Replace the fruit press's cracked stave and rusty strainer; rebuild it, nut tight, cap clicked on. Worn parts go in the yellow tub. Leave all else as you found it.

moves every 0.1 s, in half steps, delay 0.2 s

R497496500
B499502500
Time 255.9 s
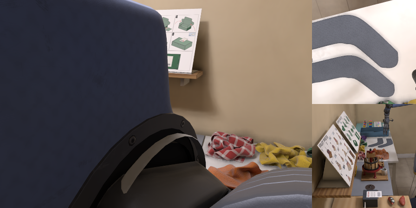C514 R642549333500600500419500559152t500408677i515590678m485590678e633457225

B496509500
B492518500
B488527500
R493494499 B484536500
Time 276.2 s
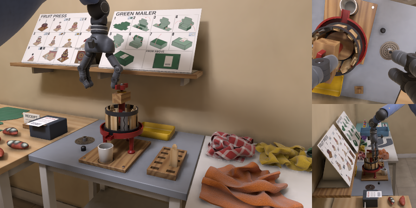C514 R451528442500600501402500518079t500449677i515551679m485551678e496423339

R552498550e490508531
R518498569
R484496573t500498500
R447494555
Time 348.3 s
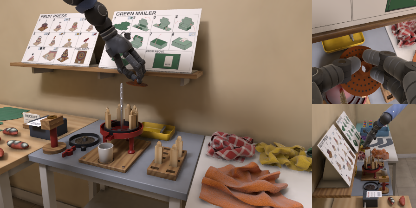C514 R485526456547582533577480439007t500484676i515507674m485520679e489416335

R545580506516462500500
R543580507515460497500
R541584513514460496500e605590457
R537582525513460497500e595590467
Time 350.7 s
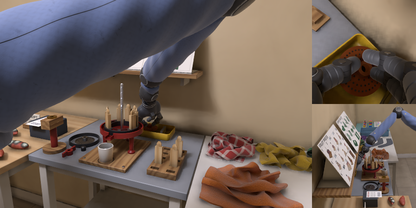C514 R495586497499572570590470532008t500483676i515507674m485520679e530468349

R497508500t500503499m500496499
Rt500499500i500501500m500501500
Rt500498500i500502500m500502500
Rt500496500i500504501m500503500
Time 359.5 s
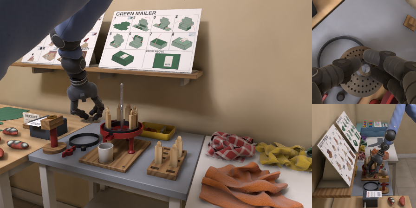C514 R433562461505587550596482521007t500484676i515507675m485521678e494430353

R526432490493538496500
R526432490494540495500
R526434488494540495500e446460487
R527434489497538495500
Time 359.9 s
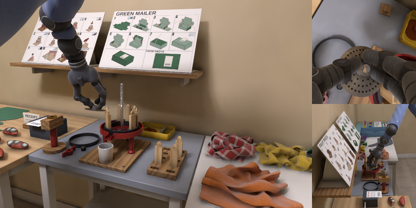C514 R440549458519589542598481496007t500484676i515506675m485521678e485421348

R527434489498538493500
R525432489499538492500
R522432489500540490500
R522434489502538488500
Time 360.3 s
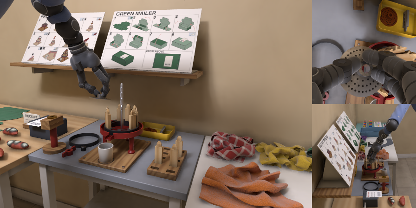C514 R446536456532588534593478470007t500484676i515506675m485521678e475414345

R525436489502538488500e439474499
R530440489505538488500e442476499
R541448485506538489500e453482500
R551456482507536488500
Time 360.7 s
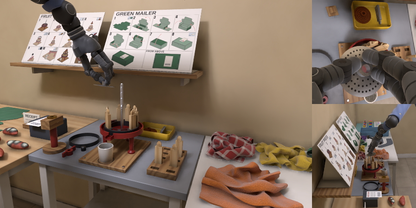C514 R452523453546585525579473446007t500484676i515506675m485521678e463408344

R556470479509534486500
R552482481509534486500
R540492486507530488500e457494511
R523502491506522489500e440488510
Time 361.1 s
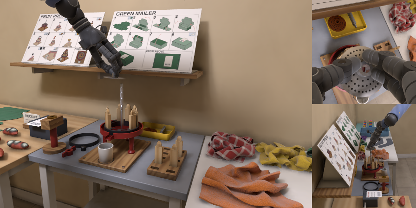C514 R464516449558580517561472426007t500484676i515506675m485521678e458406343

R508514494505514491500e456494513
R500520497e486504517
R500516500e503508513
Re505504507
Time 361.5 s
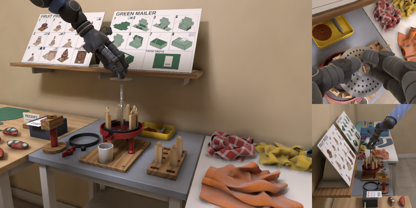C514 R468519448563576513551472419007t500484676i515506675m485521678e450405345

hold
hold
hold
hold
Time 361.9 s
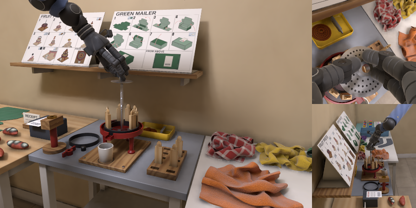C514 R468520447563576513551472419007t500484676i515506675m485521678e450406346

R496500502
R495502503500500497500
R492504504498500496500
R493506502
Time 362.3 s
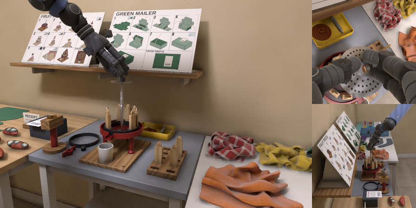C514 R468520448564576513551471419007t500484676i515506675m485521678e450406346

R496508502
R498508499
R498508499
R496506499
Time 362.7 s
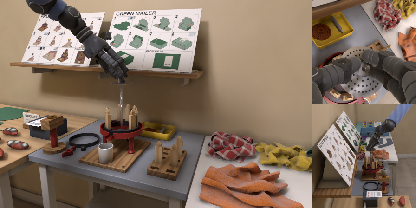C514 R468522448565575512550470419007t500484676i515506675m485521678e449407348

R496504499
hold
R497498500
hold
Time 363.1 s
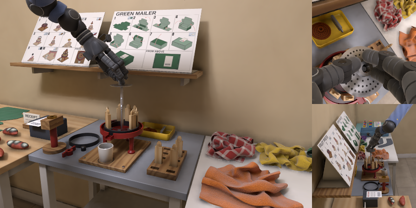C514 R468524448564575512550470419007t500484676i515506675m485521678e449407349

hold
R496516499
R496538499
R497562500e509522536
R497572500e509526543
R496580499e513532547
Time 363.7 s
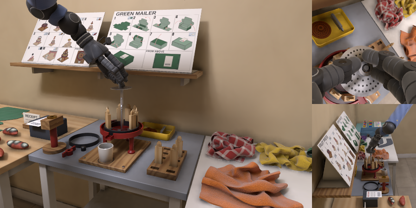C514 R468530448564575512550470419007t500484676i515506675m485521679e450410353

R494582498e515536551
R494582498e514540553
R496580499t500509496i500497498m500484494e512540551
R496578499
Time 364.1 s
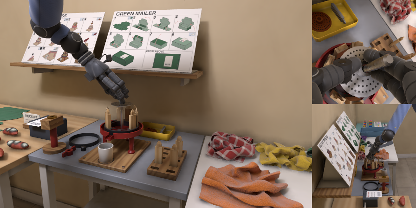C514 R468547448565575512550470419008t500484676i515508675m485521679e453416363

R496570499
R493554499
R493538499
R494526498
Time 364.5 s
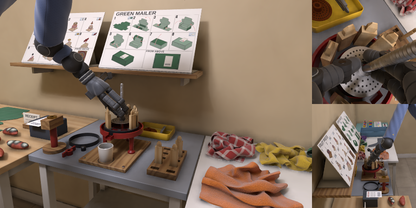C514 R468563448565575512550470419008t500484676i515508675m485521678e454424372

R496518499t500507497i500498499m500488496
R496510499t500502499i500499500m500496499
Rt500499500i500501500m500501500
Rt500498500i500502500m500502500
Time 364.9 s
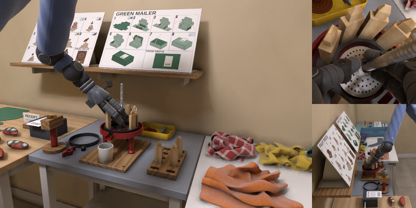C514 R468569448564576512550470419009t500484676i515508675m485521678e455426375

Rt500497500i500503500m500503500
Rt500495500i500504500m500503500
hold
Rt500495501m500500499
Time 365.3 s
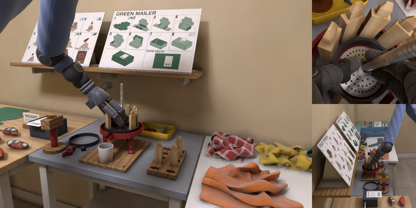C514 R468569448564576512550470419013t500483675i515511675m485524679e455426375

Rt500494501m500498500
Rt500494501m500498500
Rt500493501
Rt500493502
hold
Rt500493502
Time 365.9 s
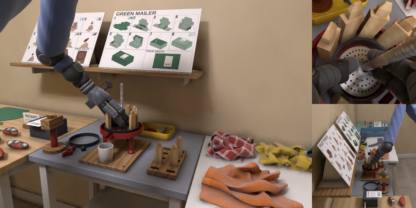C514 R468569448564576512550471419016t500480675i515514675m485524679e456426375

Rt500493502
R495496503t500493502
R495480503t500492502
R496458502e488480483
R497432500t500499501e487466466
R497414497t500504500e491460454
R498412499t500505499e492464452
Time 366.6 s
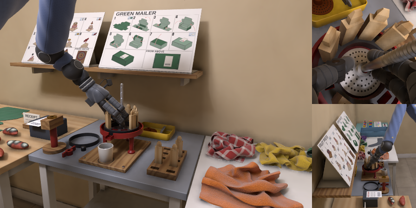C514 R468563448564576512550470419023t500473677i515514675m485524679e454422370

R500418500
R503438500502504501500t500502499
R511458499503510503500t500500499i500504501
R534476494503518505500t500499500i500506501
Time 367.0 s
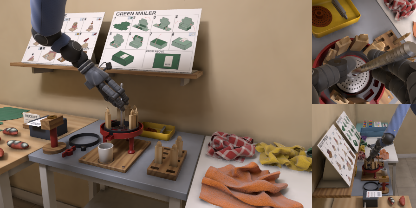C514 R468546448564576512550471419019t500478676i515514675m485524679e453415360

R557486490506524508500i500507502m500499500
R578490481508530509500t500499501e561508480
R585490472510534510500e564508475
R581492461510536510500i500502501e564510472
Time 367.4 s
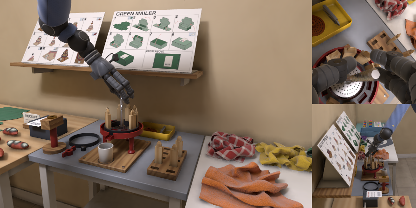C514 R477542447562579506540476411022t500477676i515520677m485523679e462415356

R573502452509536508500
R568522439509538502500
R563540433507538498500
R559552432507538495500e547526502
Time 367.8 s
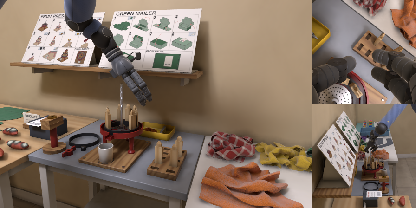C514 R494542438556583497517485403023t500476677i515522678m485523679e476417350

R557554430506538492500e543528504
R554554428506538492500e545530506
R554554431508536491500t500498500i500501500m500501500
R549548437506532492500
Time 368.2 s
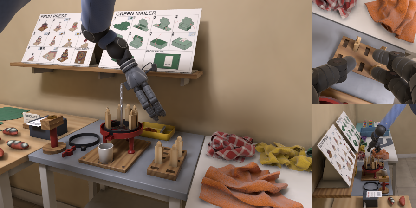C514 R507553423556581486489490401024t500476677i515522678m485523679e486422349

R539542449504526493500t500499500i500501500
R524536468502518494500i500501500
R509532486501510496500
R501518496
